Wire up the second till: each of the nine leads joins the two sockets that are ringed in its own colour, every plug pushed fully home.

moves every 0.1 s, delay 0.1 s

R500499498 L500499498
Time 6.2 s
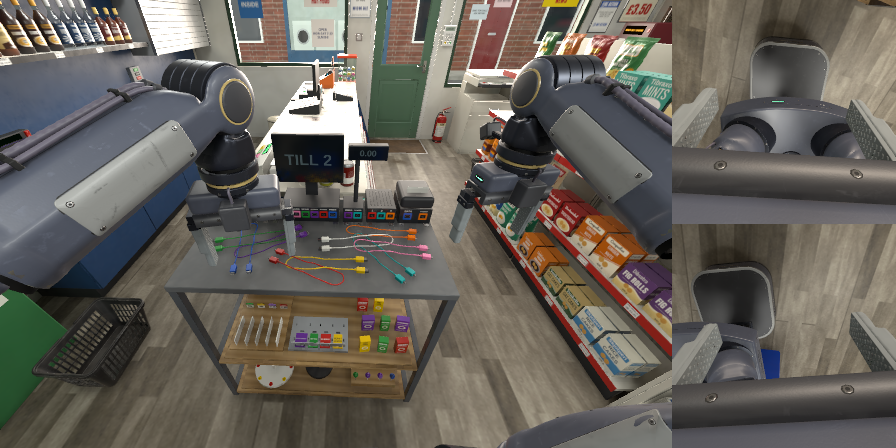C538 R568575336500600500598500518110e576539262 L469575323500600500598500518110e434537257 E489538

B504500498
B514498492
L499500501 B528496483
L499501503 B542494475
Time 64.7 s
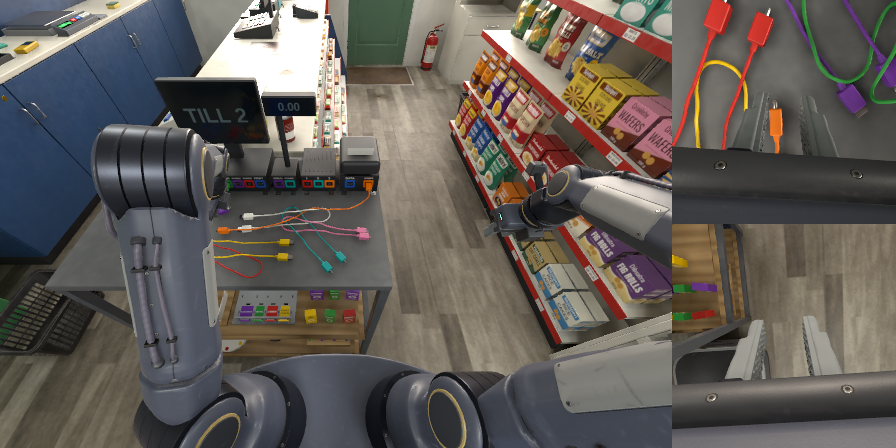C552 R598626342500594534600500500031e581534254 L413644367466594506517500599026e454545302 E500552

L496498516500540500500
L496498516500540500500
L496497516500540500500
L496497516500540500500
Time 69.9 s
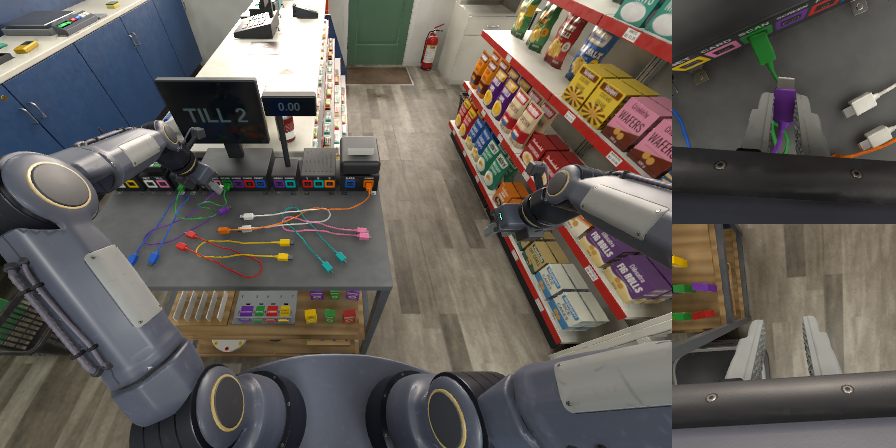C552 R598626342500594534600500500031e581534254 L413637390516594530588501453017e415554300 E500552

L520515506500467500500
L517521506500478500500
L511520504500491500500
L505513502
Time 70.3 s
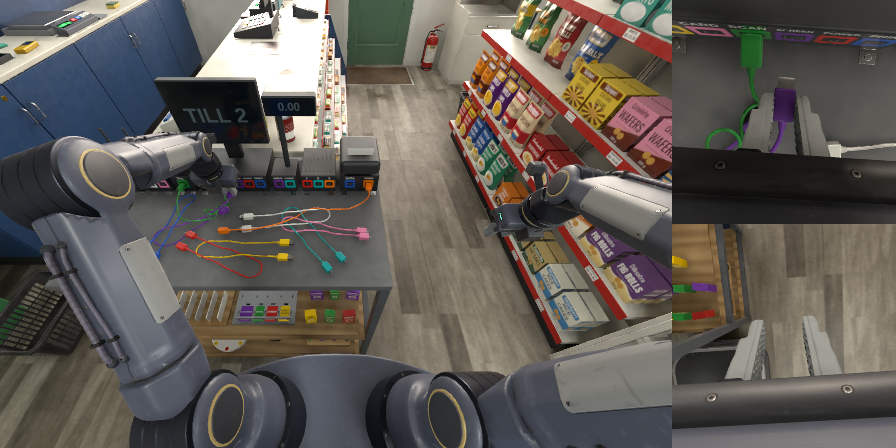C552 R598626342500594534600500500031e581534254 L422644393500594534600501498017e426552304 E500552

hold
L500500499
hold
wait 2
L500499507501499499500
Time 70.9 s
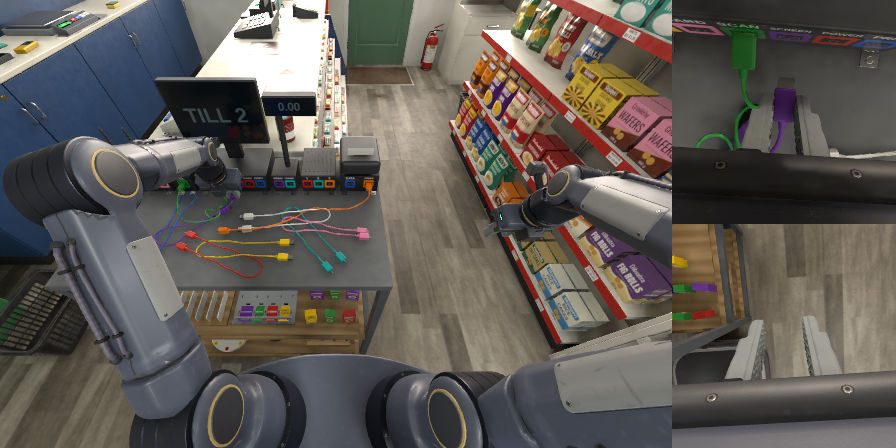C552 R598626342500594534600500500031e581534254 L423647394500594534600501499017e427553306 E500552

L500500515
L500500518
L500500517
L500499516
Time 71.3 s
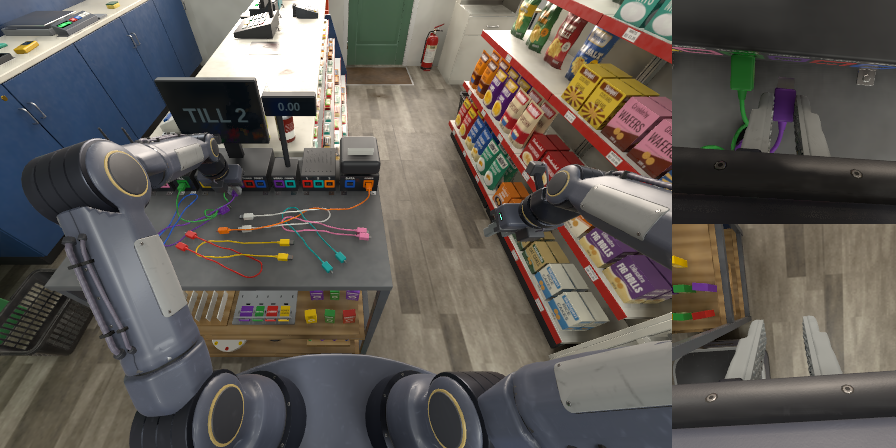C552 R598626342500594534600500500031e581534254 L423647399500594534600500500017e427556309 E500552

L500499515501500500500
L500499516503500500500
L500499519505500500500
L500499516
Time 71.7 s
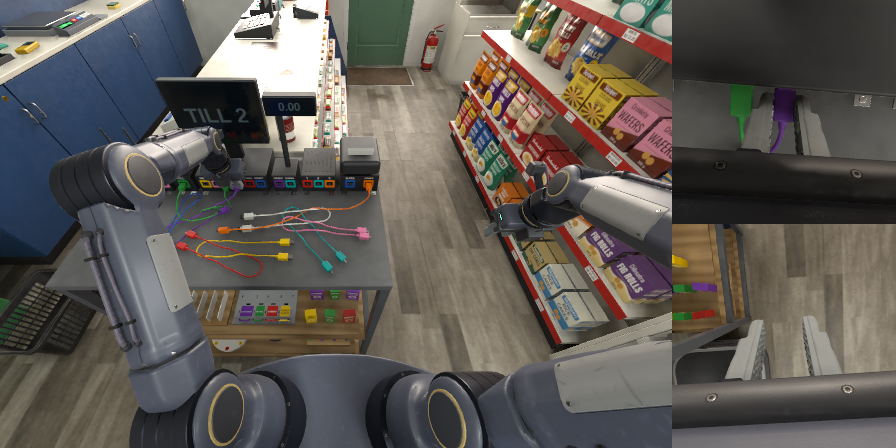C552 R598626342500594534600500500031e581534255 L423647405501594534600499500017e428560314 E500552

hold
L499499515505500501500
hold
L499499514
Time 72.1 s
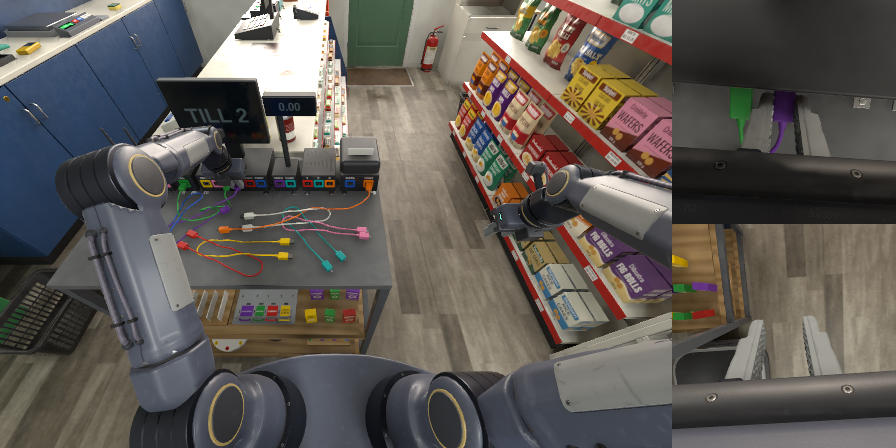C552 R598626342500594535600500500031e581534256 L423647406501594534600500500017e428561315 E500552

L500499508503500500500
L500499501501500500510
L500499499501500500509
hold
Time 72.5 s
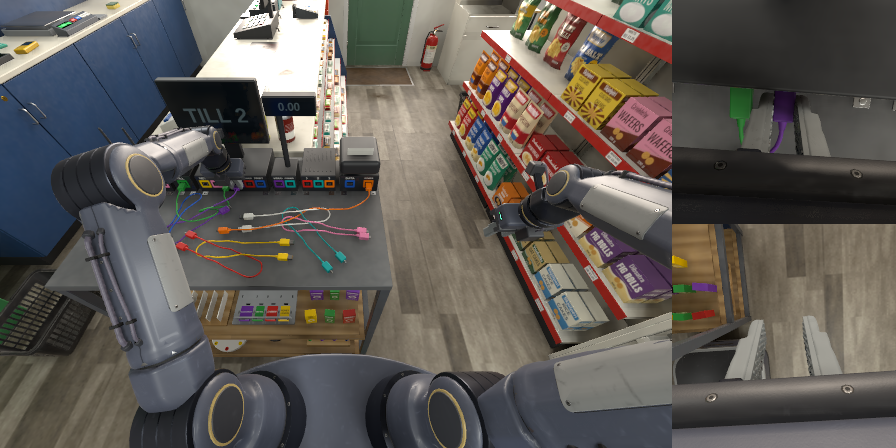C552 R598626342500594534600500500031e581534255 L422647404500594533600500500017e428560313 E500552

hold
hold
hold
L500497498
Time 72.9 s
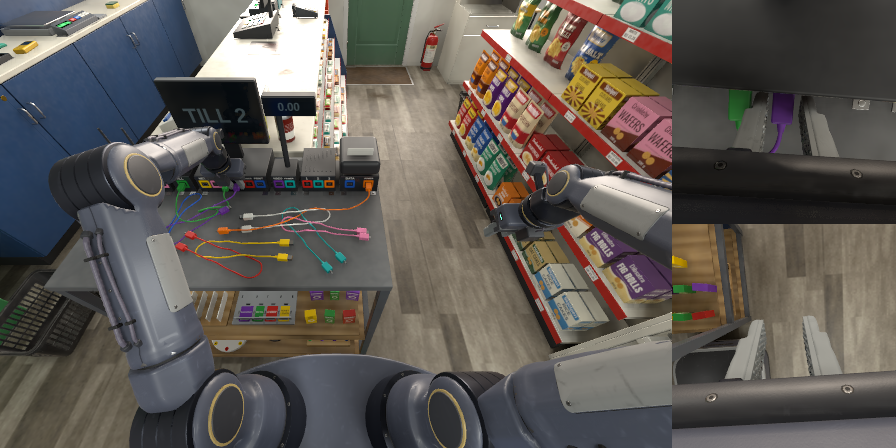C552 R598626342500594534600500500031e581534254 L423647404500594534600500500026e428560313 E500552

L500489495
L500481492500498500500
L502477487500490500500
L505480482500480500503
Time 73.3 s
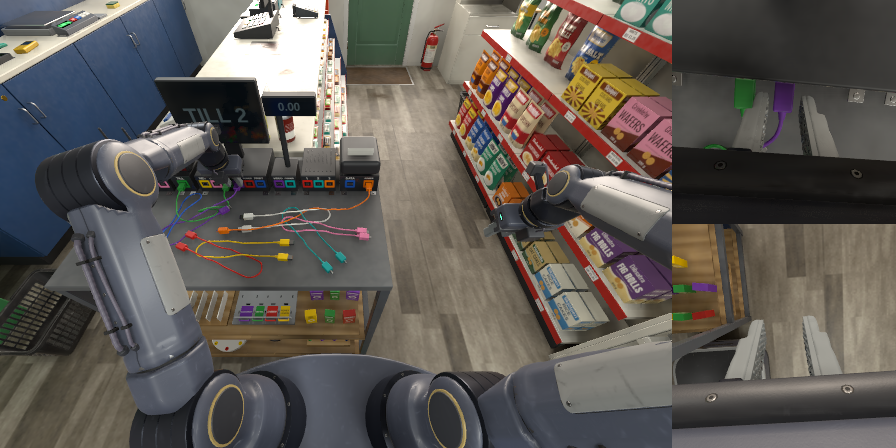C552 R598626341500594534600500500031e581534254 L423642402499594535600500503026e428557310 E500552

L508488481500471500500
L510498482500465500500
L510502483500463500500
L509502482500462500500
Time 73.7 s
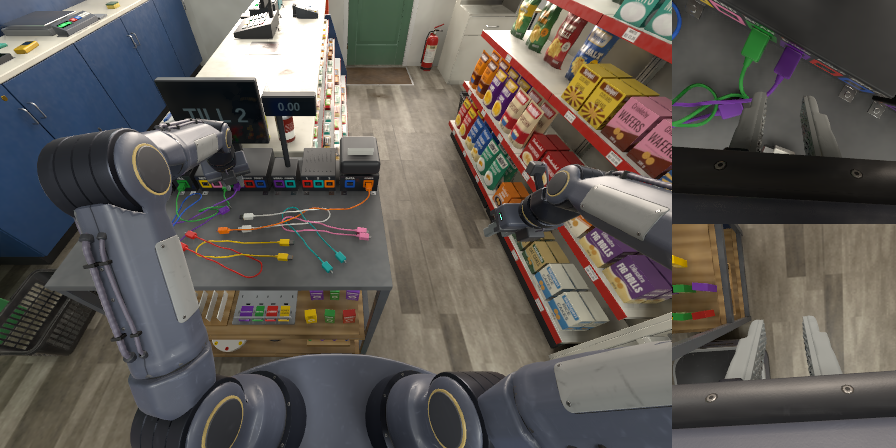C552 R598626342500594534600500500031e581534254 L426638395485594531589499546029e439549306 E500552

L509503482499462500500
L510503482500462500500
L510503482500462500500
L510502482500462500503
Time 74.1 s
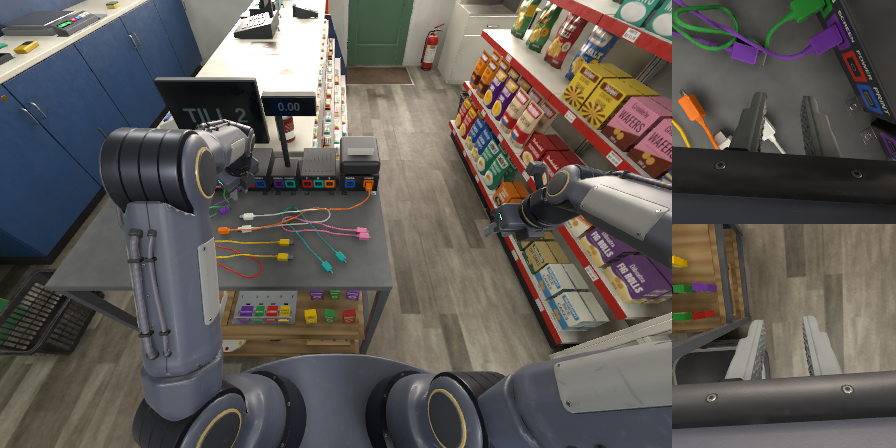C552 R598626342500594534600500500031e581534254 L430639387471594518551500586029e453549307 E500552

L510502483500463500500
L509502484500466500500
L507502487500473500500
L505502490500481499500
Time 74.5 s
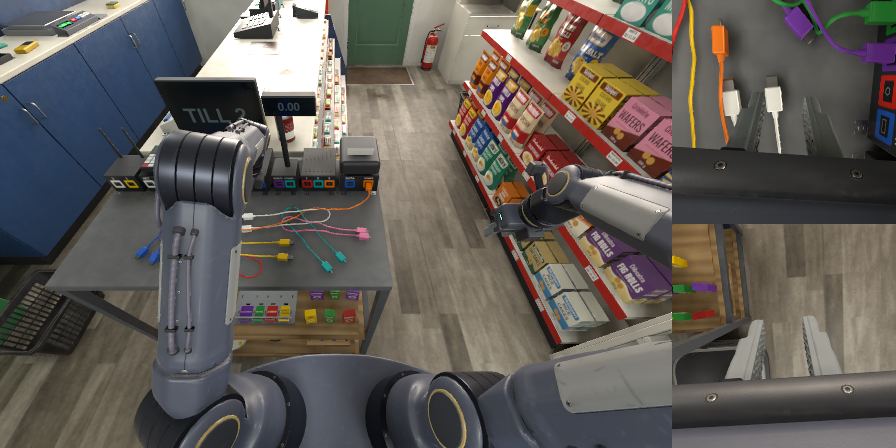C552 R598626342500594534600500500031e581534254 L434640381466594503507500600032e463552309 E500552

L502500494500490499500
hold
hold
hold
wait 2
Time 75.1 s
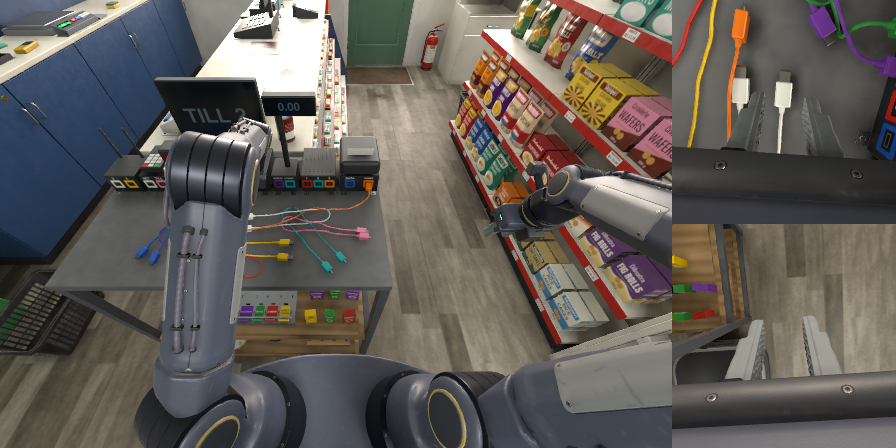C552 R598626342500594534600500500031e581534254 L435641379466594496489500599032e465553310 E500552

L499500499
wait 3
L499508499500500500496
L498517499
L498523499
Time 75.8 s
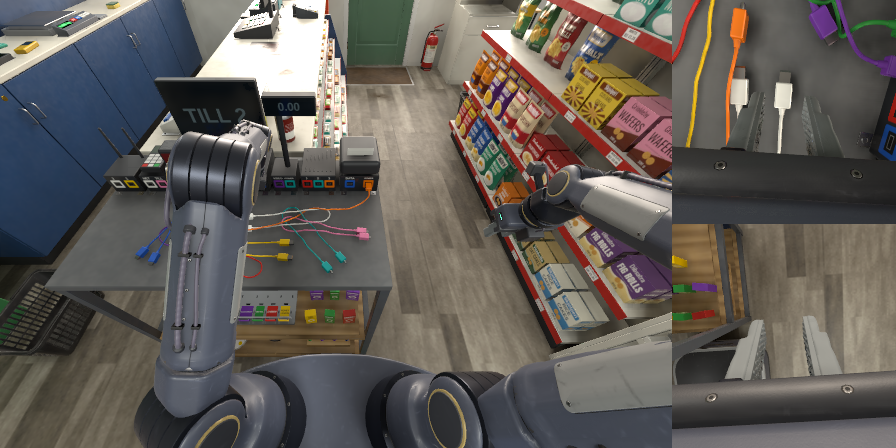C552 R598626342500594534600500500031e581534254 L435642379466594496489500599032e465554310 E500552

L498524499
L499522499
L499518499
L499509499
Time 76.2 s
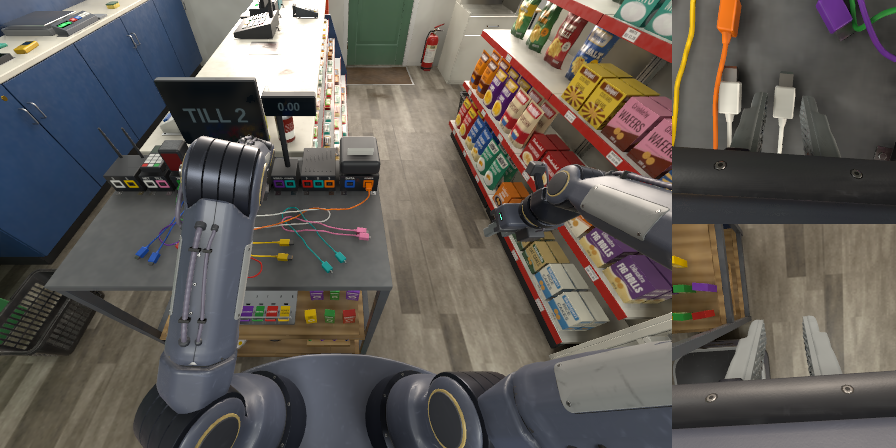C552 R598626341500594534600500500031e581534254 L435653379466594496489500599028e466558314 E500552

hold
L500499499
L500499499500501500472
hold
hold
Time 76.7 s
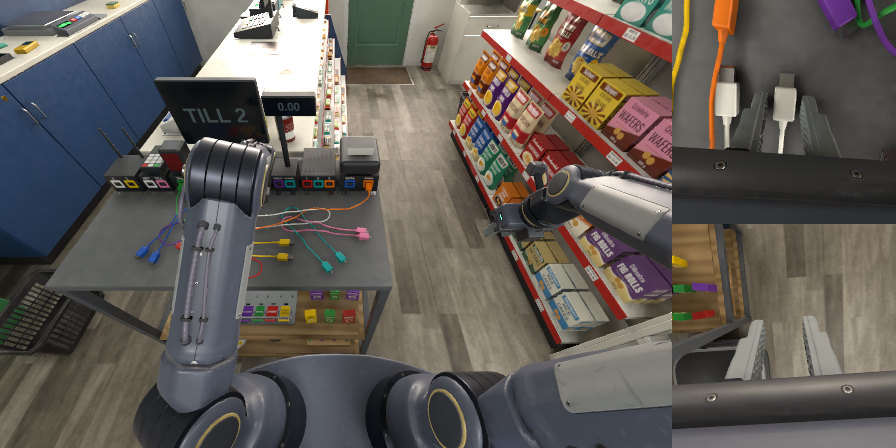C552 R598626341500594534600500500031e581534254 L435655379466594496489500599028e466559315 E500552

hold
hold
hold
hold
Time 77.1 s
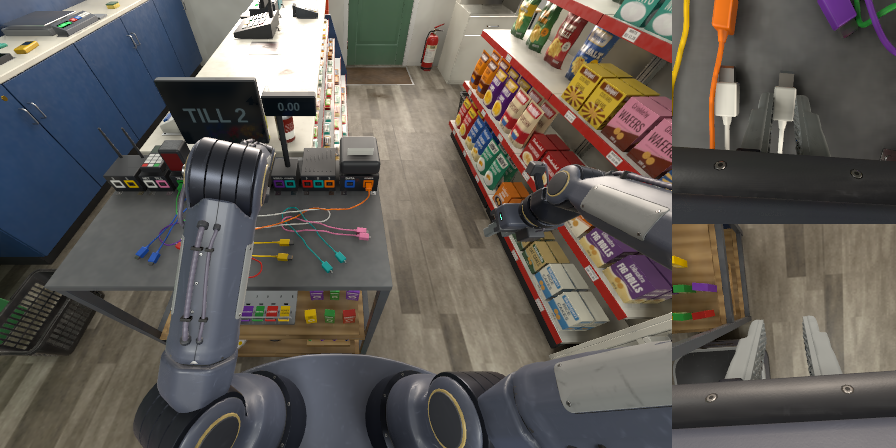C552 R598626341500594534600500500031e581534254 L435655379466594496490500599017e466559315 E500552

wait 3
L499489499
L500476499500501500500
L506462499500507500500
L513457498500514500500
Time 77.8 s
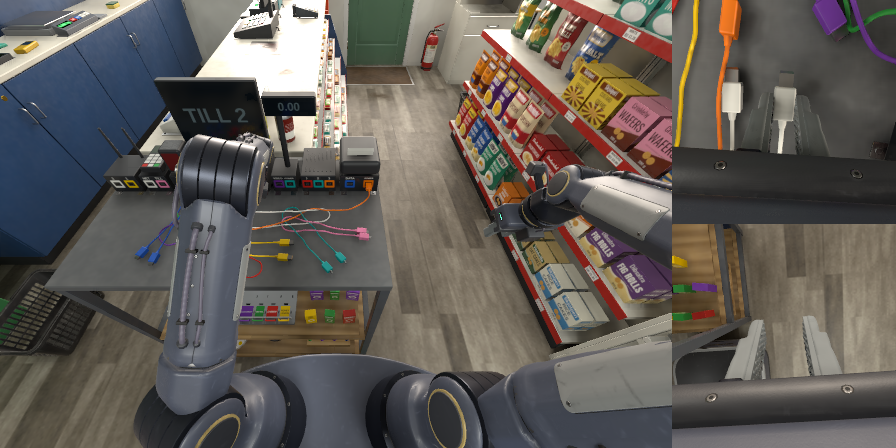C552 R598626341500594534600500500031e581534254 L435648379466594497491500600017e466556313 E500552

L523469498500525501500
L531487498500534501500
L535497499500538500500
L535499499500539499500
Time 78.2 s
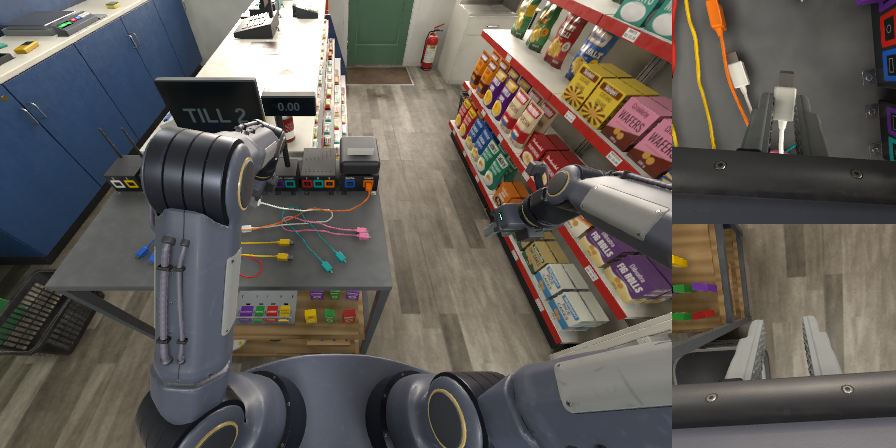C552 R598626342500594534600500500031e581534254 L446637378467594511532500595017e466548303 E500552

L535500498500539499500
L536500498500539500500
L535499498500539500500
L536499498500540500500
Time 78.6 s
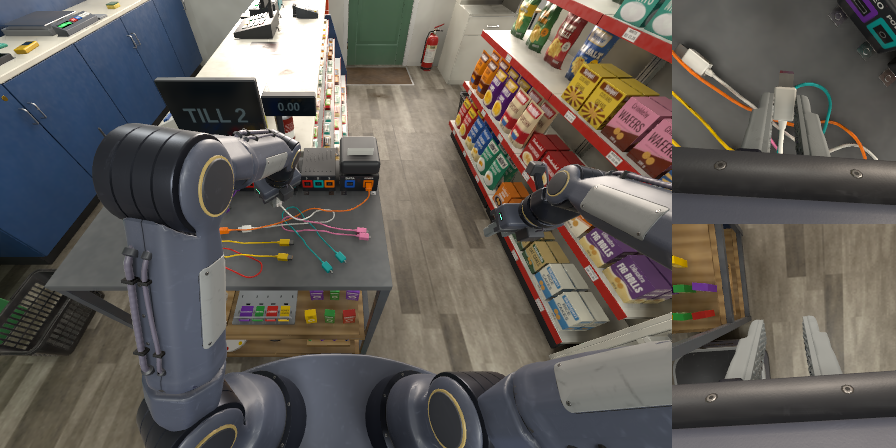C552 R598626342500594534600500500031e581534254 L462638378479594527579500561017e463542296 E500552

L535500498500539499500
L536500498500539499500
L536499498500540500500
L535499497500539500500
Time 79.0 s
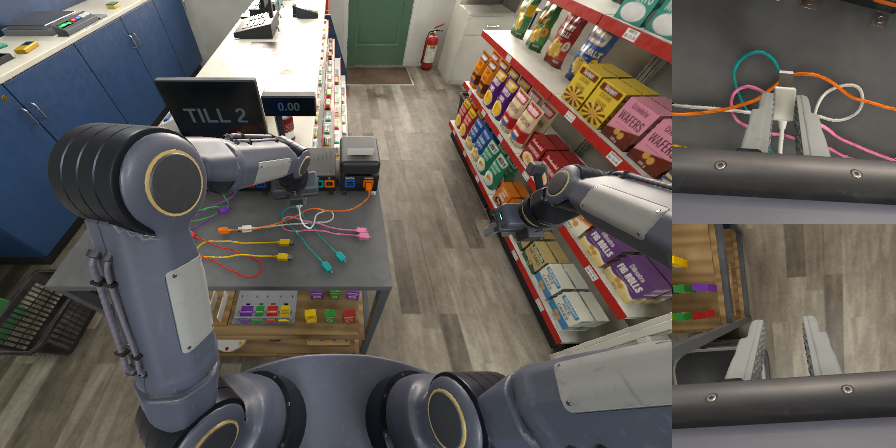C552 R598626342500594534600500500031e581534254 L476638378495594534599500514017e456541295 E500552

L536500497500540500500
L535500497500539500500
L535499497500539500500
L536499497500540500500
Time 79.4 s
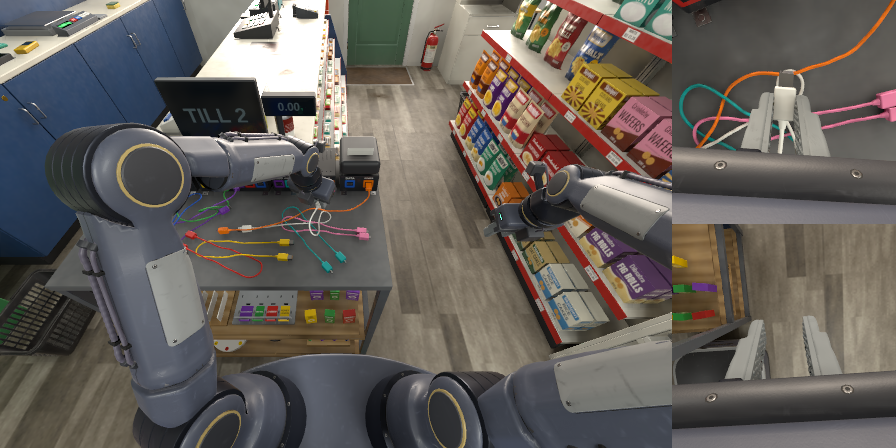C552 R598626342500594534600500500031e581534254 L493638377516594530587501450017e449543299 E500552

L535499497500539500500
L536500497500540500500
L536500497500540500500
L536500497500540499500
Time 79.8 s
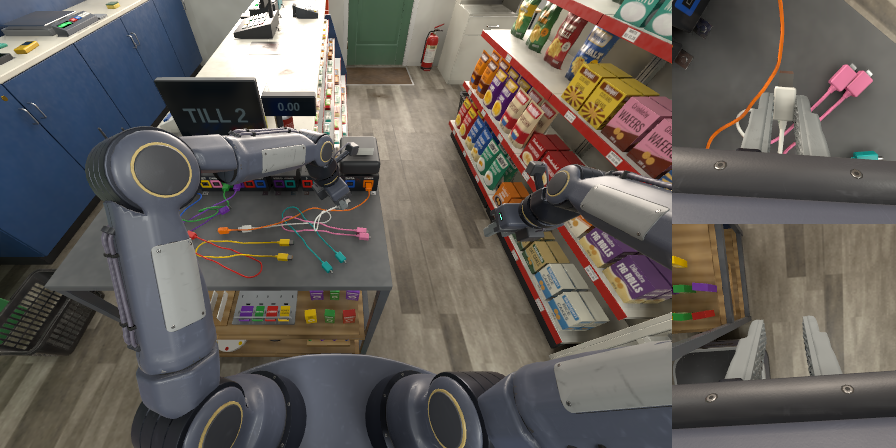C552 R598626342500594534600500500031e581534254 L509638376530594515545501411017e446551308 E500552

L535505497500539499500
L532513497500537500500
L521526497500525500500
L508535498500510500500
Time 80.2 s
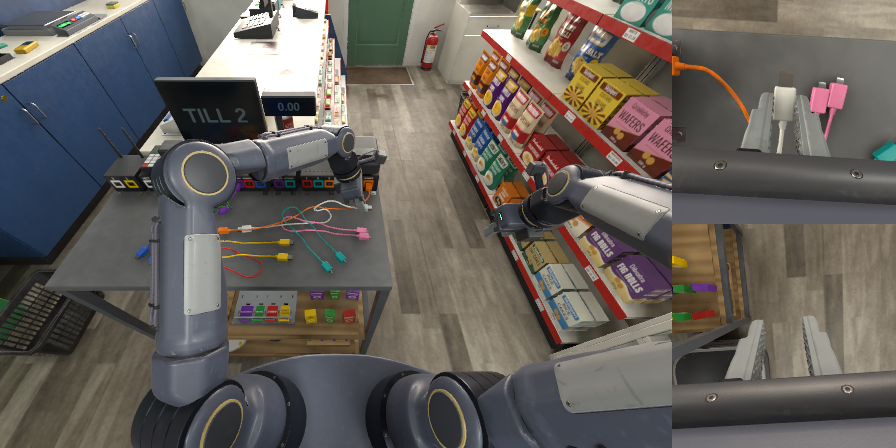C552 R598626341500594534600500500031e581534254 L523642375533594497491500400017e451563320 E500552

L501533499
L499523499501501500500
L499512499
hold
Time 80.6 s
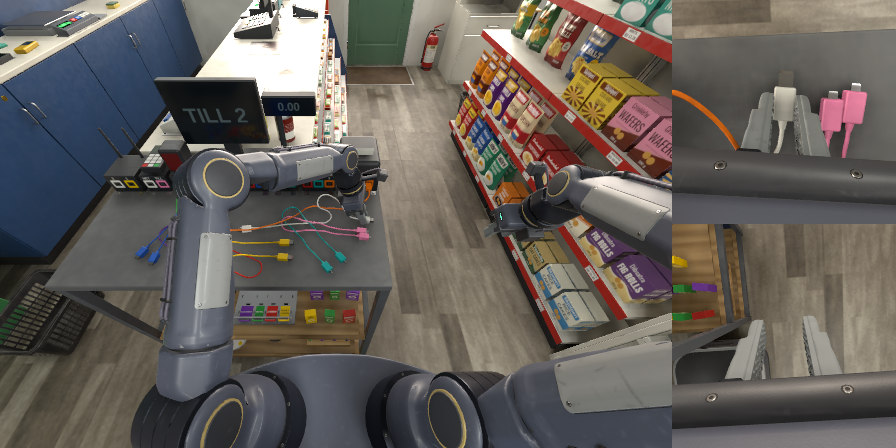C552 R598626341500594534600500500031e581534254 L524654374533594495486500401017e453570325 E500552

hold
hold
hold
hold
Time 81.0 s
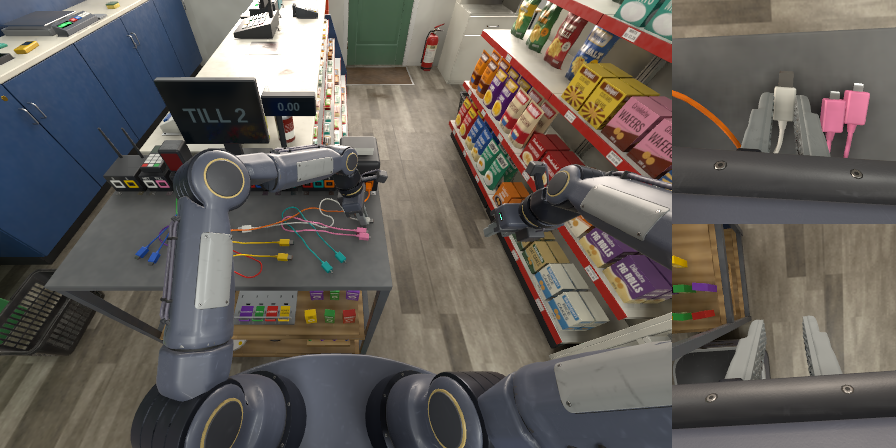C552 R598626341500594534600500500031e581534254 L524655374533594496486500401017e453571325 E500552

hold
L499499499500499500510
L499499499500500500509
hold
hold
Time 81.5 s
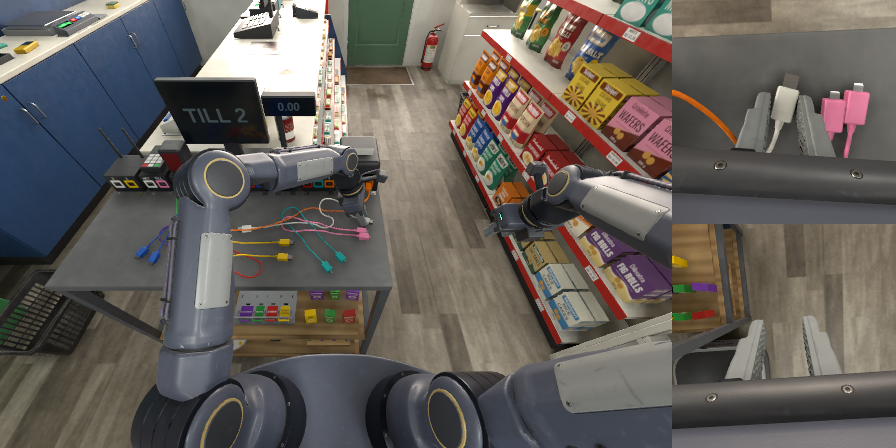C552 R598626341500594534600500500031e581534254 L524655374533594496487500401022e453570325 E500552

L499495498
L499485494
L495476487501500502490
L485472476502500510490
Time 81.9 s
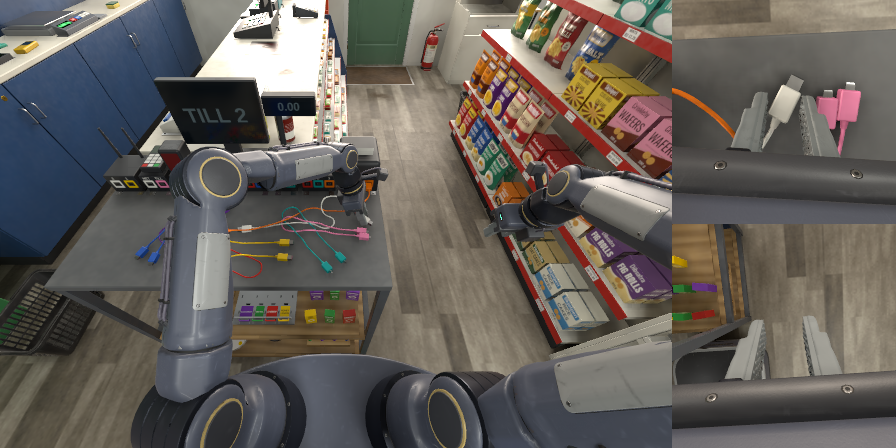C552 R598626341500594534600500500031e581534254 L524652374533594495486500401027e453569324 E500552

L478476470502500516493
L478483472502500516500
L482492480501500512500
L489497490500501507500
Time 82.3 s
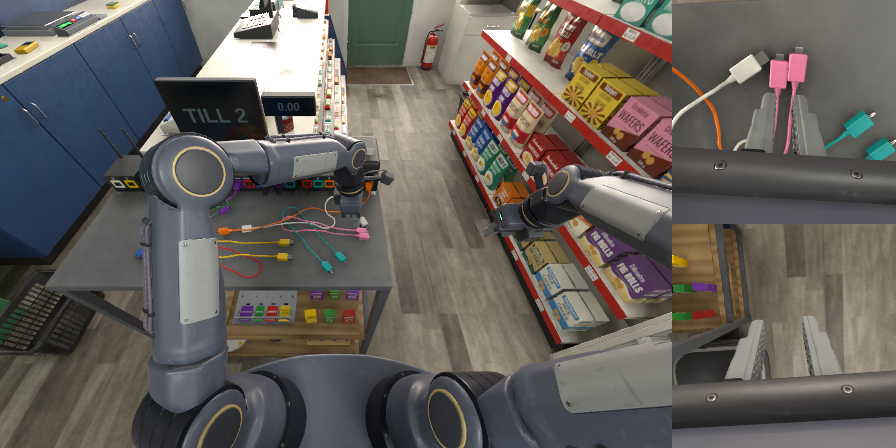C552 R598626342500594534600500500031e581534254 L516642362513599499486501401013e454556314 E500552

L496499497
hold
hold
hold
L499507498
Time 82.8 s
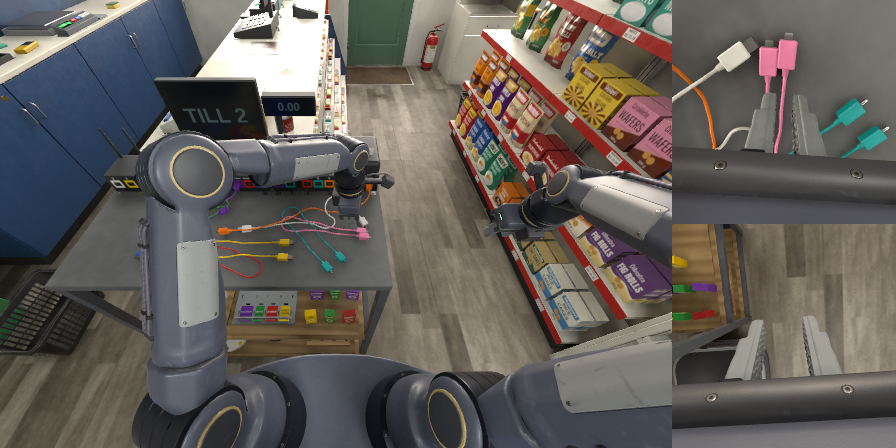C552 R598626342500594534600500500031e581534254 L514642361510600498485500401013e454555313 E500552

L498516498
L498523498
L498525498
L499522498
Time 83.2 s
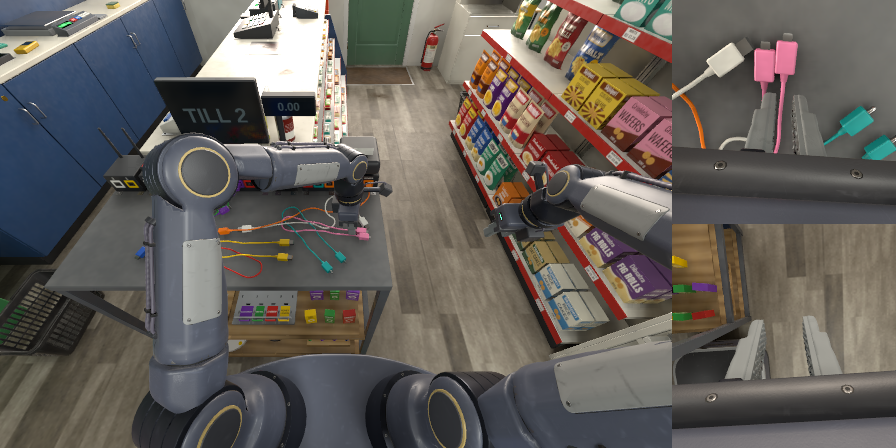C552 R598626342500594534600500500031e581534254 L514649360510600498485500401013e455556314 E500552

L499517499
L499508499
hold
hold
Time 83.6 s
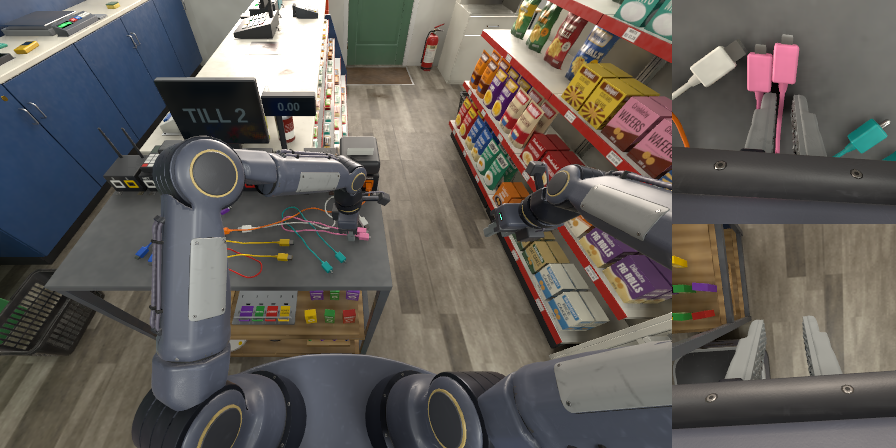C552 R598626342500594534600500500031e581534254 L514655360510600498485500401013e456559316 E500552

L499499499501500500497
L499499499501500500496
hold
hold
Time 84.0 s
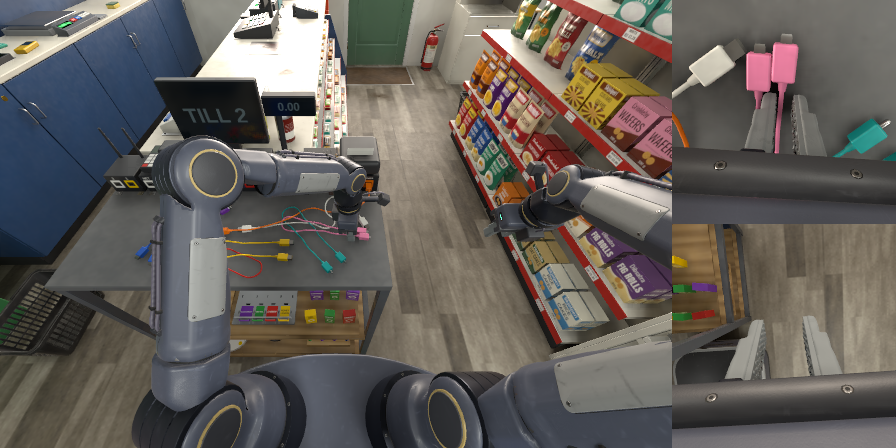C552 R598626342500594534600500500031e581534254 L514655360510600499485501401009e456559316 E500552

L500499500500499500497
hold
L499500499
hold
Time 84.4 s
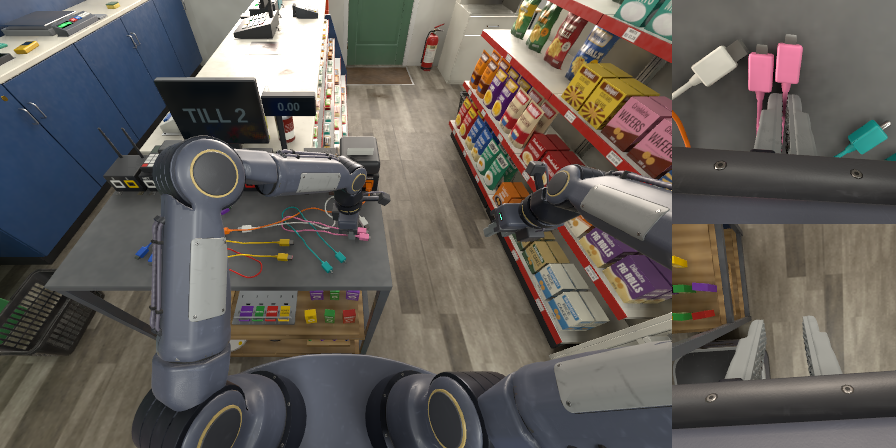C552 R598626342500594534600500500031e581534254 L514655360509600499486501401003e456559316 E500552

hold
L499499499
hold
L499497499
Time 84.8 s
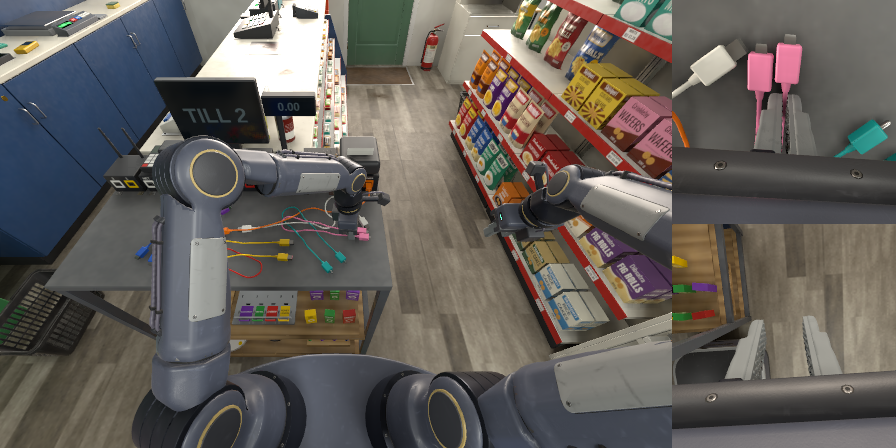C552 R598626342500594534600500500031e581534254 L514655360509600499486501401003e456559316 E500552

L499489499
L499480497500502499500
L496475488500507500500
L493477477500513500500
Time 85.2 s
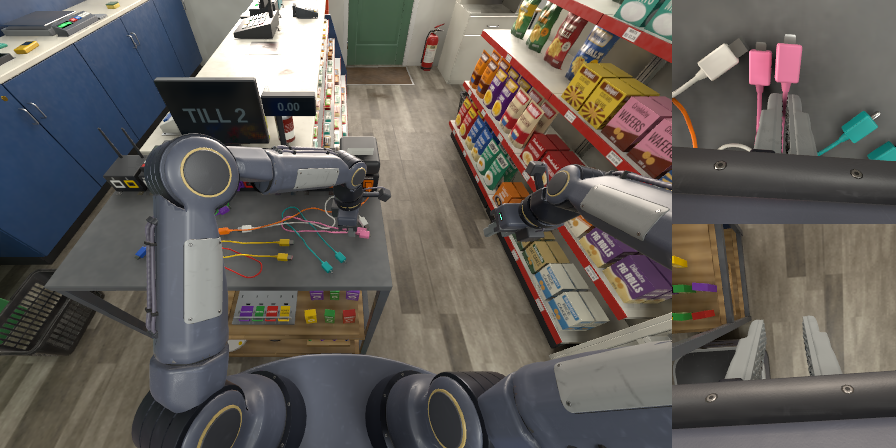C552 R598626342500594534600500500031e581534254 L514650359510599499484501401003e455557315 E500552

L490485466500520500500
L487495460500524500500
L487499456500526500500
L487502458499525500500
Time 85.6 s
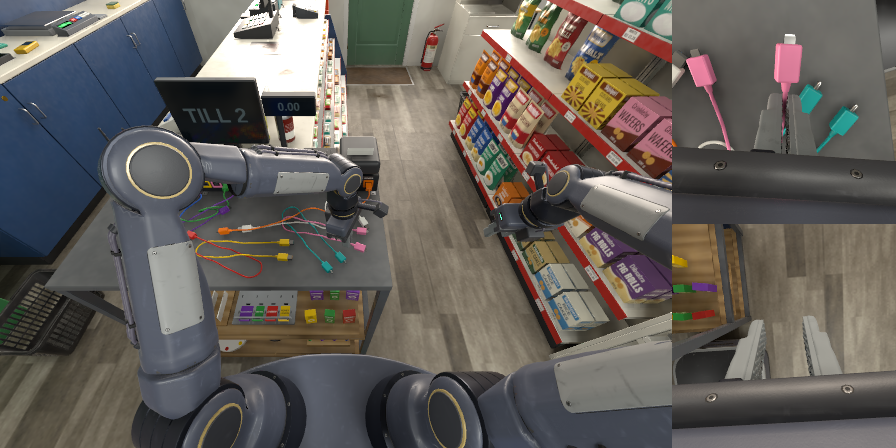C552 R598626342500594534600500500031e581534254 L509645345509600496455501411003e448550308 E500552

L488510468499520500500
L489520480500513500500
L494522491500507500500
L497519498
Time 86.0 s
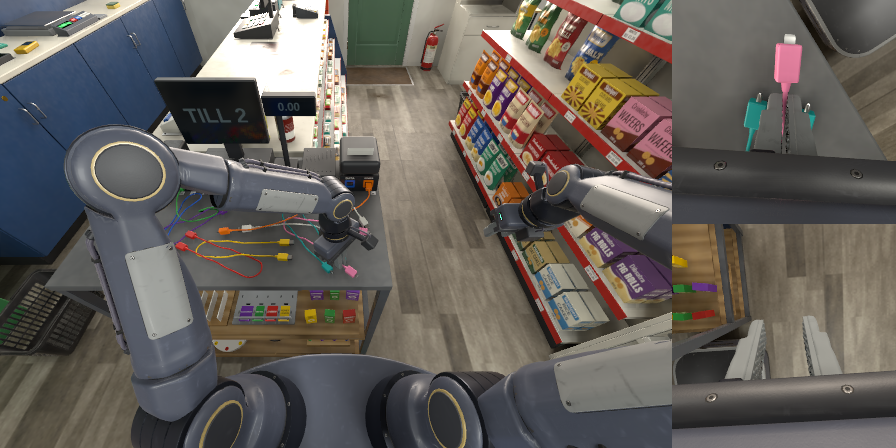C552 R598626342500594534600500500031e581534254 L505651333508600494434501425003e443548305 E500552

L498511500
L499504499
hold
hold
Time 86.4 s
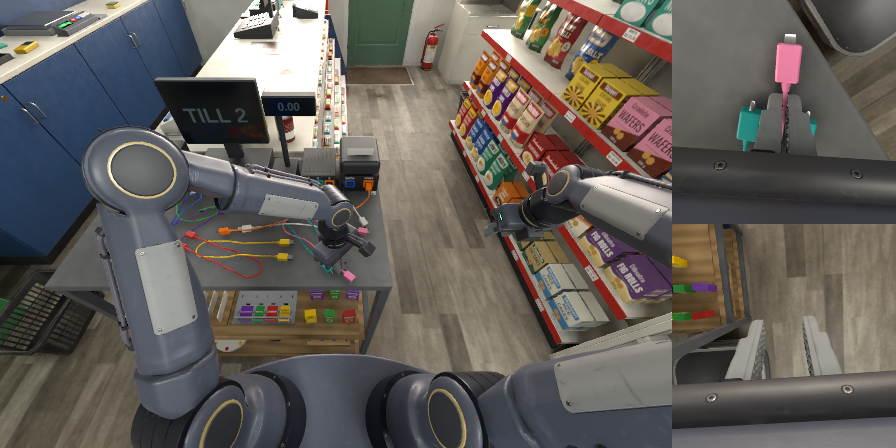C552 R598626342500594534600500500031e581534254 L504655333507600494433500426003e444550308 E500552

L499499500500500500510
hold
hold
hold
hold
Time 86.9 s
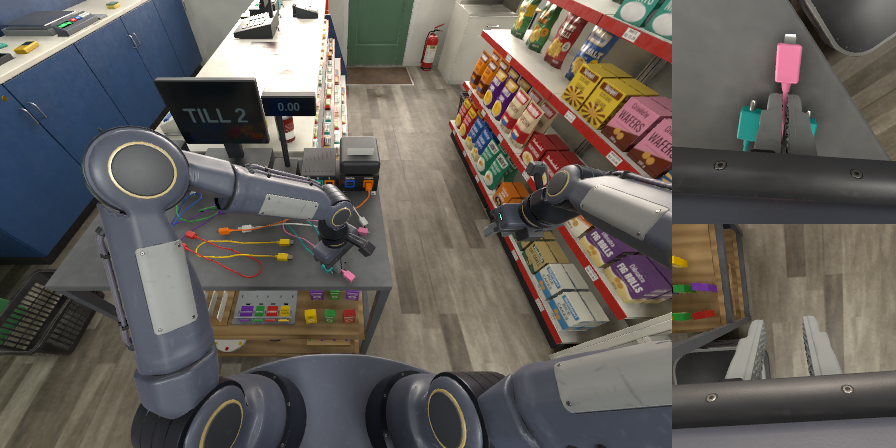C552 R598626342500594534600500500031e581534254 L504655333507600494433500426003e444550308 E500552

hold
L500497498
L500488495
L498479492500498500500
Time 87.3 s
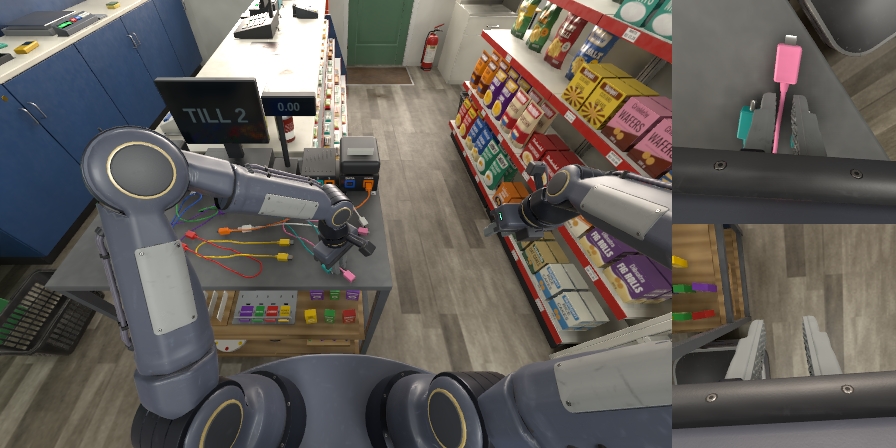C552 R598626342500594534600500500031e581534254 L505654333507600493433500426013e444550308 E500552

L490475495500487499500
L481479500499475499503
L474487505499466498500
L471494509499462497500
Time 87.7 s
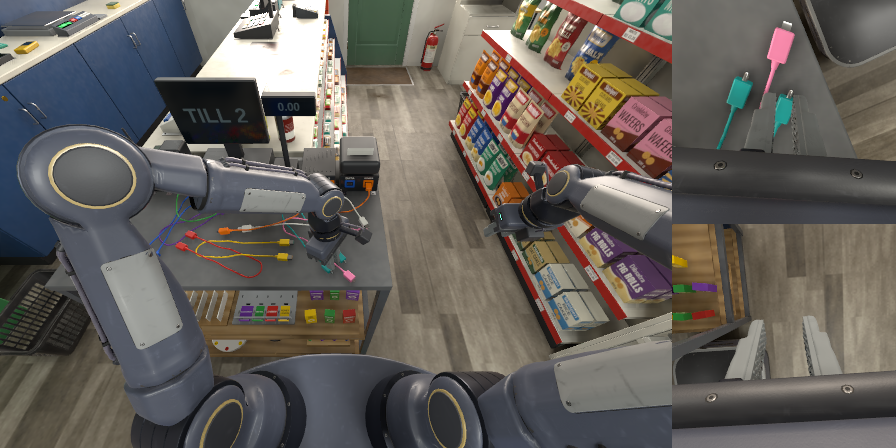C552 R598626342500594534600500500031e581534254 L499645332510599495453500412013e439545300 E500552

L470497511499460497500
L469498512500459498500
L470498512500460498500
L470498512501460497504
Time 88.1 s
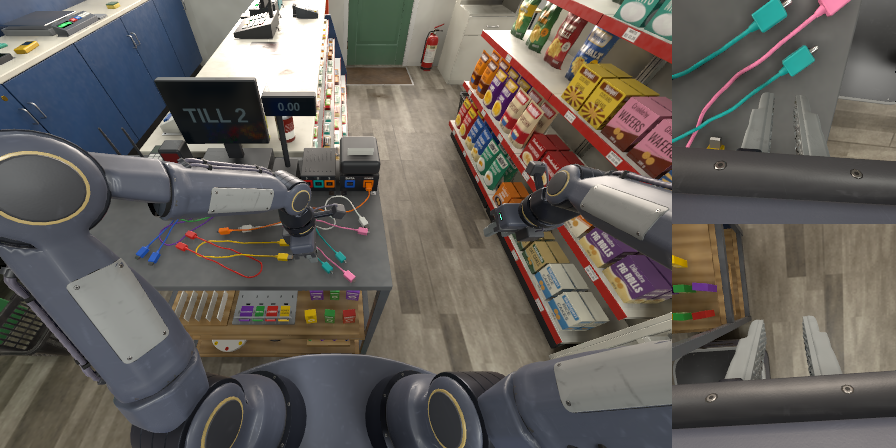C552 R598626342500594534600500500031e581534254 L487644337515599502511501401016e434541292 E500552

L470498512501459497500
L470498511501461498500
L470498511501461498500
L470498511502460499500
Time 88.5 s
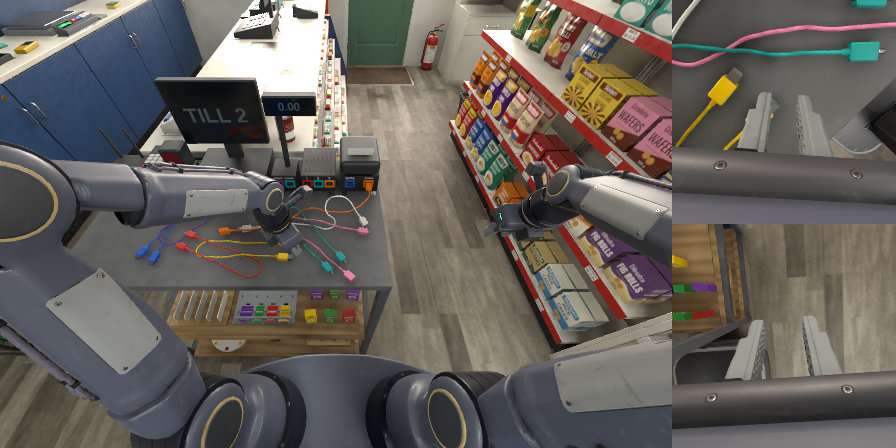C552 R598626342500594534600500500031e581534254 L476644342515598511559500420020e431538285 E500552

L470498512502460499500
L470498512503460499504
L469498512503459499500
L470498511503459500505
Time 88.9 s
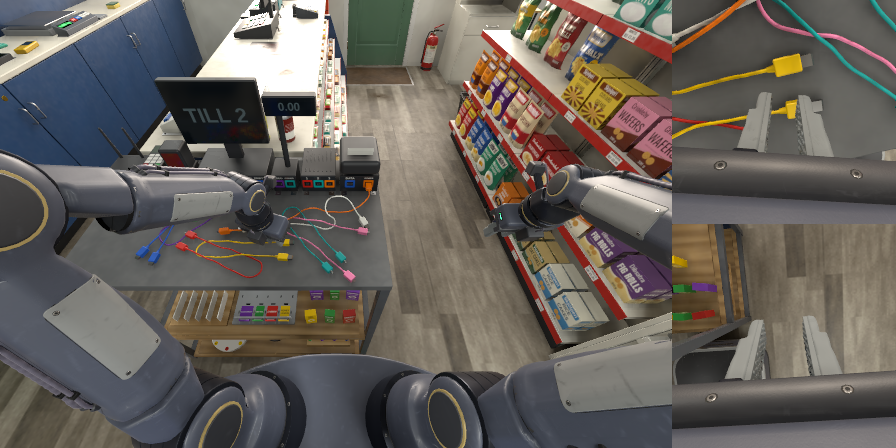C552 R598626342500594534600500500031e581534254 L461643348506597522597500474020e432536280 E500552

L470498511503460500500
L470498512503460500503
L469498511502459501500
L470498511502459501500
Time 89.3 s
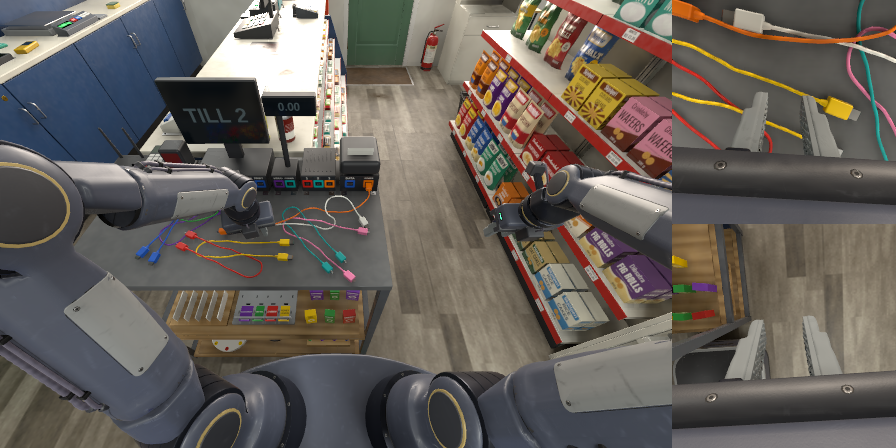C552 R598626342500594534600500500031e581534255 L448642354492596525594500533027e436535281 E500552

L470497511502459502500
L470498510502460502503
L469498510502460502500
L469498510502460502500
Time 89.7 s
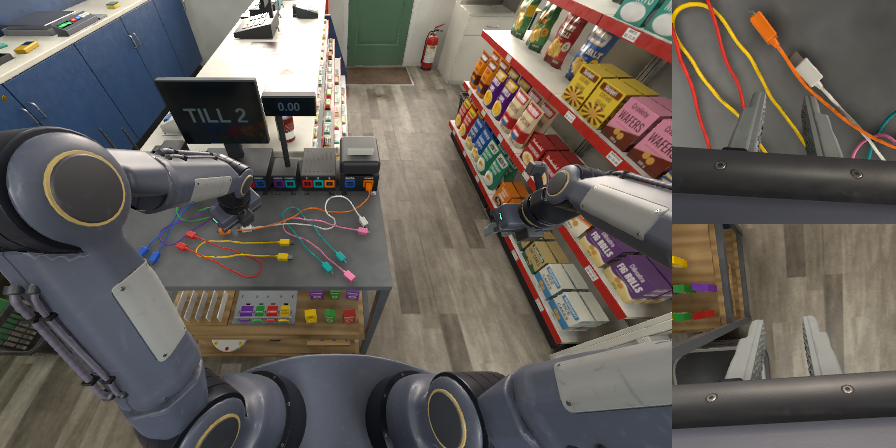C552 R598626342500594534600500500031e581534254 L437642358477596519565500576030e443537286 E500552

L471498510501461503500
L474498509501465502500
L478499507501471502500
L483499505500479501500
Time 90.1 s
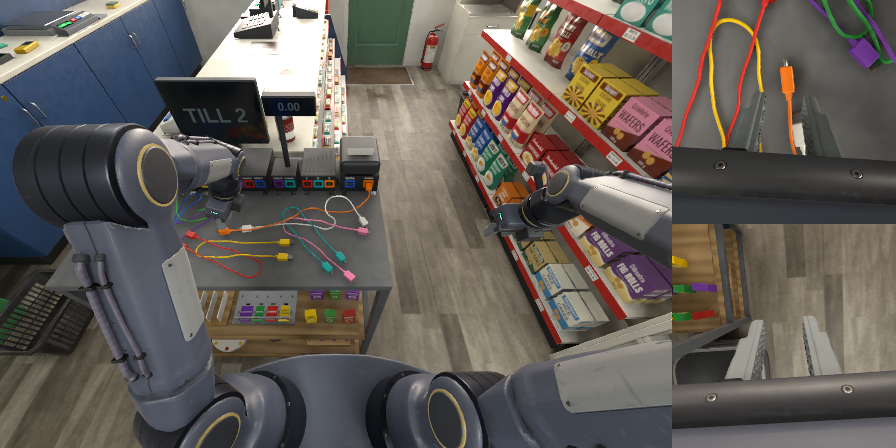C552 R598626342500594534600500500031e581534254 L424641363467594503508500600030e449541295 E500552

L491499502500489501500
hold
hold
L500504500494500494470
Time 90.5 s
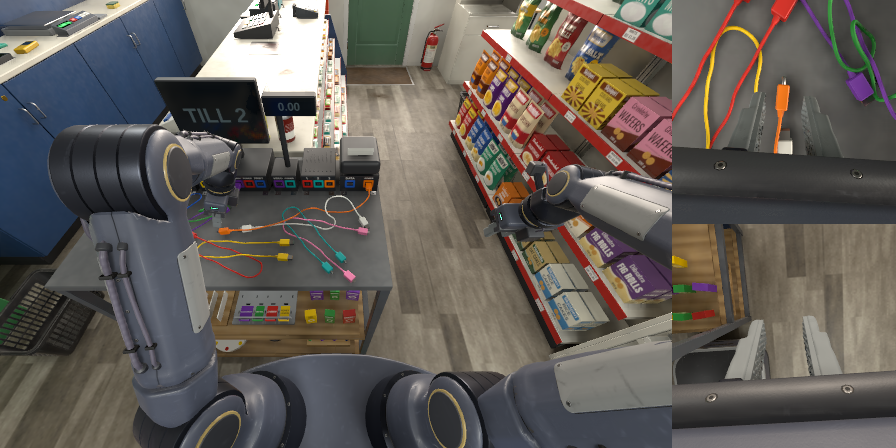C552 R598626342500594534600500500031e581534254 L420641364466594498494500600030e450544300 E500552

L499508501489499488500
L498511501486499485500
L498510500486499485500
L499510500486498486500
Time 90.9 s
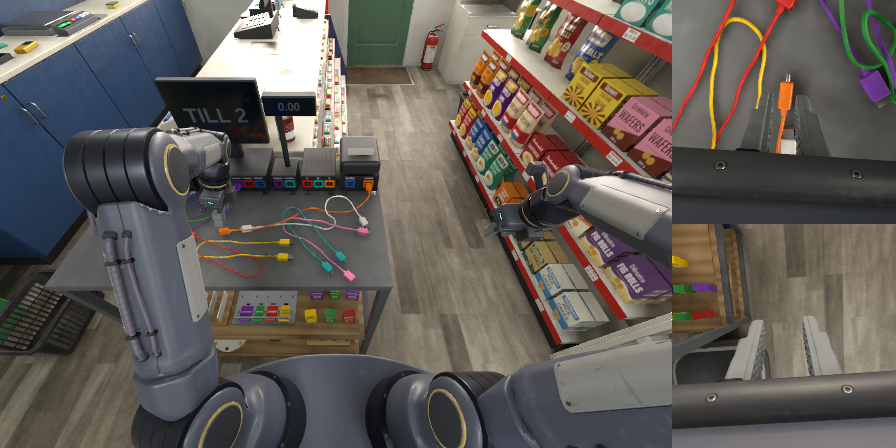C552 R598626342500594534600500500031e581534254 L420644365482597482494517598010e445549306 E500552

L499509500488497487500
L499510499492498492500
L499510497
L501508496
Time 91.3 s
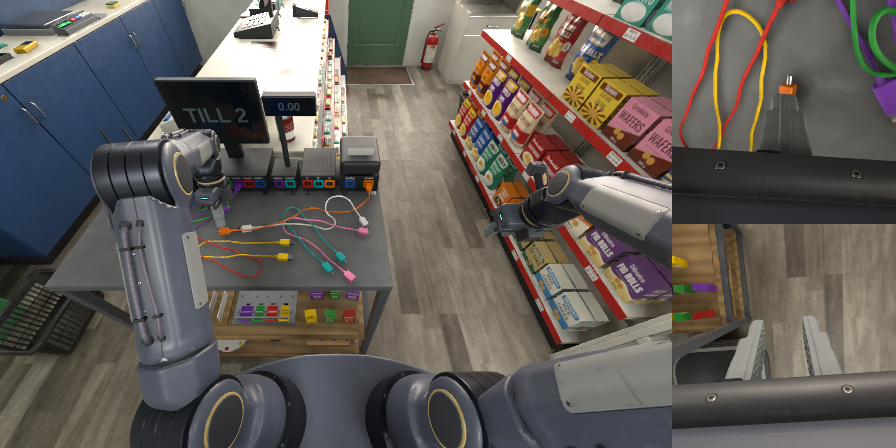C552 R598626341500594534600500500031e581534254 L420649365497594467495533594000e439559315 E500552

L500506496
L500504500
L499502504
L499502505
